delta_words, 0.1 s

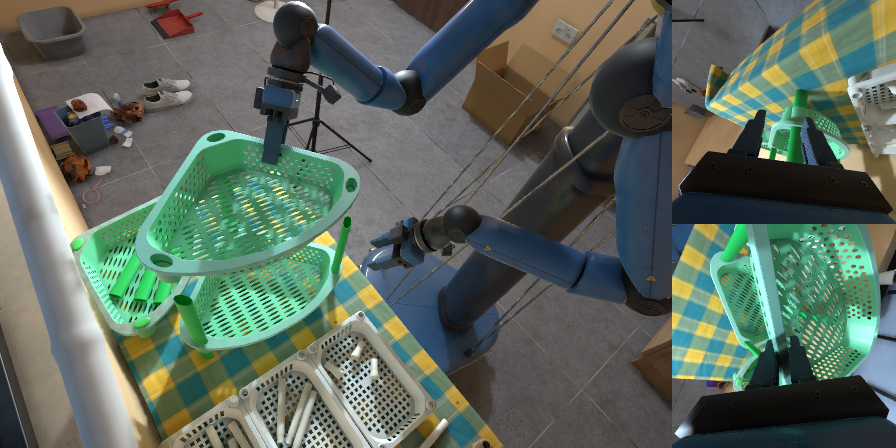R -50 548 536, -12 81 -58, -16 -59 -79, 19. L 192 783 483, -57 81 14, -17 4 -98, 50. Base. Camera 922, 10 81 58, 99 -13 0

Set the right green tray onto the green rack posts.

R right 6 down 25 near 8 tipnear 1 ccw 2 close 19 L right 0
